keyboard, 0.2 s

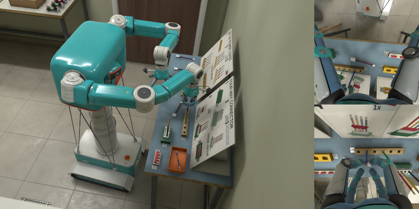R 199 1014 958, -1 100 0, -82 0 -57, 22, tips 0 -18 123, 18 0 123, 0 18 123, -18 0 123. L 56 1007 1057, 4 99 -13, -61 13 78, 126, tips 0 105 99, 104 0 100, 0 -104 100, -104 0 100. Base. Camera 1136, 2 73 68, 100 -3 0

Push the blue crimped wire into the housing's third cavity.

R> d1 f14
